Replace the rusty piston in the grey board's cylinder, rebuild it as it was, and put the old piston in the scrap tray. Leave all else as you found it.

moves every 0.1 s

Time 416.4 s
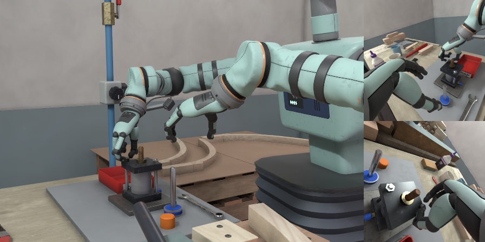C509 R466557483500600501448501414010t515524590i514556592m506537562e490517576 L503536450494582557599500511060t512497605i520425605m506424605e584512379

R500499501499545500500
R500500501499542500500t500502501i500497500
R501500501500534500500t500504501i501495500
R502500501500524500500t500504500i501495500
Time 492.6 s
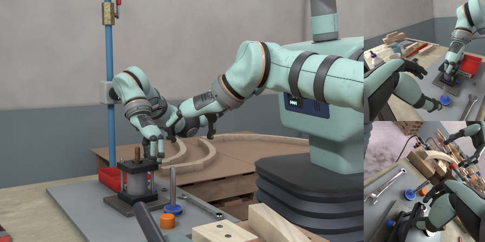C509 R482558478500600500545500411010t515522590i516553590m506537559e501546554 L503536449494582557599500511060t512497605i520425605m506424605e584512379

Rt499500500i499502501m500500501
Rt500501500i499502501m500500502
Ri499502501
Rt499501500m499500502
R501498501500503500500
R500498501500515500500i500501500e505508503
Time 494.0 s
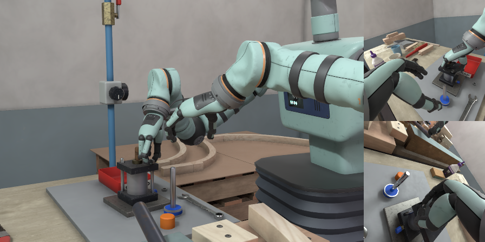C509 R481558478500600500460500408005t514525590i515549592m505537562e506553560 L503536450494582557599500511060t512497605i520425605m506424605e584512379

R500499500500497500500t500498500i500499500
R501498501500486500500t501503499i501497498e500499498
R501498501499472500500t501508497i501494496m500500497
R502499500499462500500t501510496i501492495
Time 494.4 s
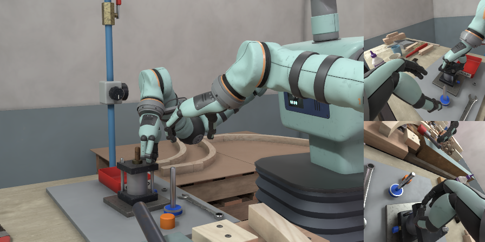C509 R481558478500600500488500401004t515525590i515548591m505537560e505552559 L503536449494582557599500511060t512497605i520425605m506424605e584512379

R501498501500459500500i501493496e492488490
R501498500500460500500t501510496i502492496m500500497
R501498500499466500500t500507497i501494497m500500498
R501498500499480500500t500503499i500498499m501500500
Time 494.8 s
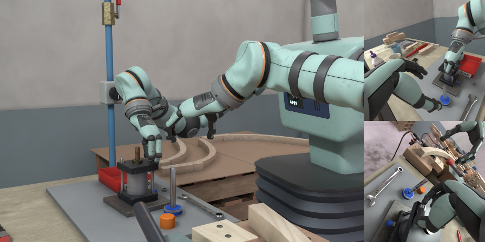C509 R481558478500600500538500407004t515526590i516547591m505537558e501546555 L503536450494582557599500511060t512497605i520425605m506424605e584512379

Rt500499500i500501500m500500502
Rt500499500i500502500
Rt499498500i499503500
R501499501t499497500i499503500
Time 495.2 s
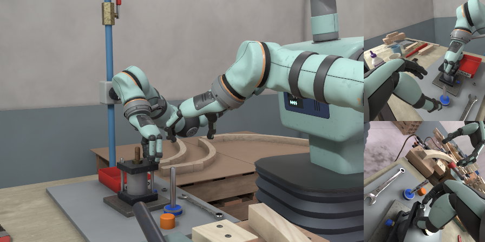C509 R481558478500600500543500410007t515524591i515550591m505537559e501545554 L503536449494582557599500511060t512497605i520425605m506424605e584512379

Rt499496500i499504500
hold
Rt500499500i499504500m500500501
Rt500502500m500500502
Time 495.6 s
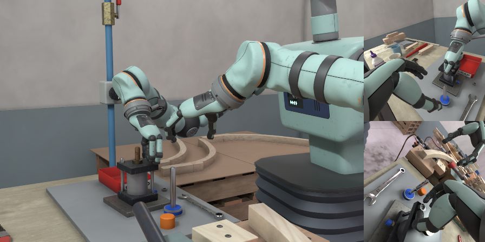C509 R481558478500600500543500410012t514521591i515554591m505537560e501545554 L503536449494582557599500511060t512497605i520425605m506424605e584512379

R500498501500502500500
R500498501500516500500m500500502
R500498502500533500500e507513511
R501498503500544500500
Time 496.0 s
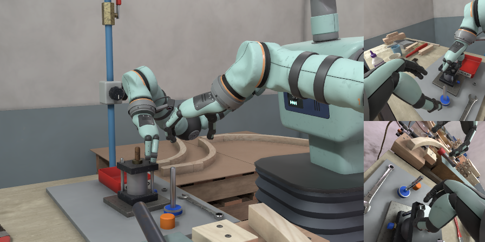C509 R481558478500600500519500402011t514523591i514555591m505536562e502548557 L503536449494582557599500511060t512497605i520425605m506424605e584512379

R501498503500549500500t501503500i500498501e509514510
R501499502500547500500t501505500i501495501
R500499501500540500500i501495500
R500500501500523500500i501494500e504504496
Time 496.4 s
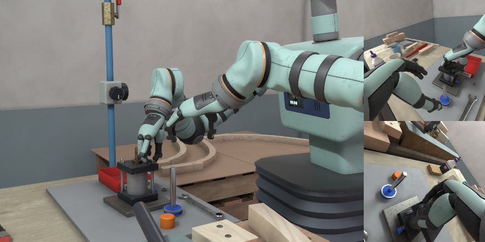C509 R481558478500600500453500412005t515526591i515552592m505536562e505552560 L503536450494582557599500511060t512497605i520425605m506424605e584512379

Rt500497500i501494500
R501499501500501500500i500495500
R501499501500498500500t500501499i500498499
R501498501500483500500t500505497i500495496m500500498
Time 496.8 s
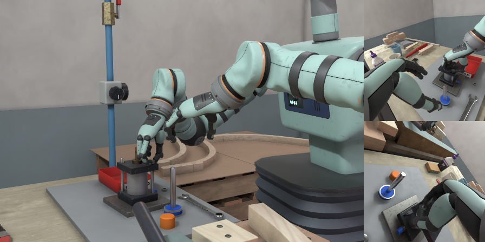C509 R481558478500600500451500413005t515525591i515548592m505536562e506553559 L503536449494582557599500511060t512497605i520425605m506424605e584512379

R501498501500467500500t501509496i502493494m500500497
R501498501500456500500i502492495e494492498
R501498501499450500500t501510496i502491495m500500497
R501498500499452500500
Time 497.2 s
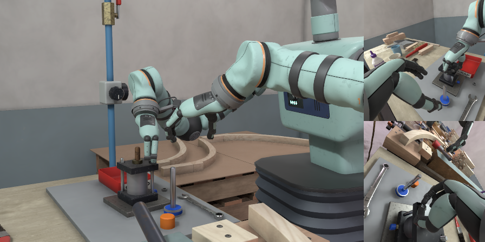C509 R481558478500600501516501401003t515526590i517547591m505537558e503549559 L503536450494582557599500511060t512497605i520425605m506424605e584512379

R501498500499460500500t500507498i500493497e492485484
R501498500499476500500t500502499i500498499m500500501
Rt500499500i500501500
Ri500502500
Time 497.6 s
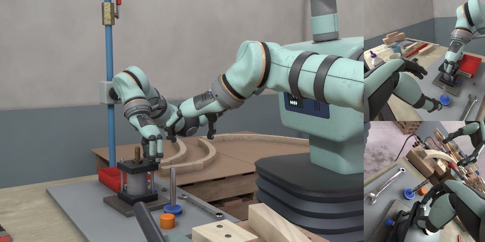C509 R481558478500600500543500410005t515525591i517548592m505537559e501545555 L503536450494582557599500511060t512497605i520425605m506424605e584512379

Rt500498500i500503500
Rt500497500i500503500
Rt499495501i500504500
Rt499496500
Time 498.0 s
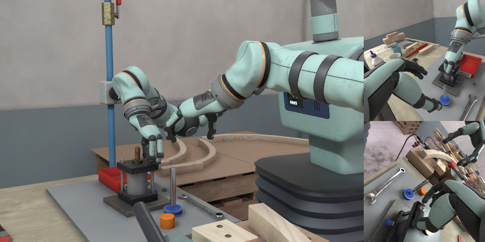C509 R481558477500600500543500410011t515521591i516552592m505537559e501545555 L503536449494582557599500511060t512497605i520425605m506424605e584512379

Rt499499500i499504500m500500501
Rt500503499m500500502
R501498502500503500500i498502500m500500503
R500498502500517500500i499501500
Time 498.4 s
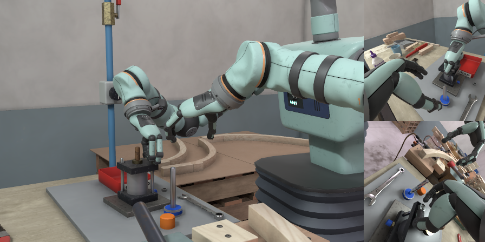C509 R481558478500600500538500408011t514523590i515555592m505536561e501545555 L503536449494582557599500511060t512497605i520425605m506424605e584512379

R500497502500533500500
R500498502500544500500e508514513
R500498502500549500500t500502500i500497500
R501499502500546500500t500504500i500495500e507510503
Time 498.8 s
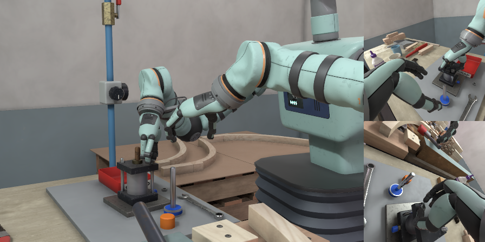C509 R481558478500600500473500404009t514524590i515554592m505536562e503550561 L503536450494582557599500511060t512497605i520425605m506424605e584512379

R501500502500539500500t500504500i500495500
R500500501500523500500i500495500
R500499501500508500500t500502500i500495500
Rt500497500i501495500
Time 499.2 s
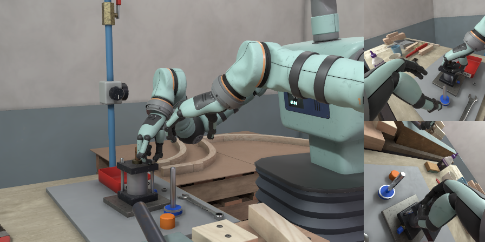C509 R481558478500600500447500415004t514526590i515549592m505536562e505552560 L503536449494582557599500511060t512497605i520425605m506424605e584512379

R501499501500497500500t500499500i500499499
R501499500500483500500t501503498i501496497m500500499
R501498501500467500500t501507497i501493495m500500497e497496502
R501498501499456500500t501509496i502492495
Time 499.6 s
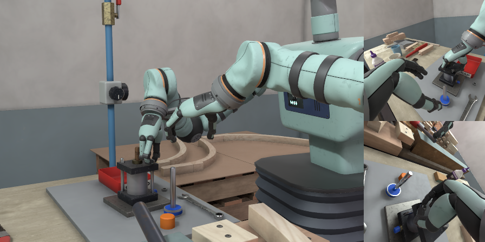C509 R481558478500600501478501402004t515526590i515548591m505537560e504551561 L503536449494582557599500511060t512497605i520425605m506424605e584512379

R501498500499451500500m500500497e493488491
R501498500499453500500t500509497i501491496m500500497
R502498500499460499500t500507497i500493497m500500498
R501498500500476499500t500502499i500498499m500500501
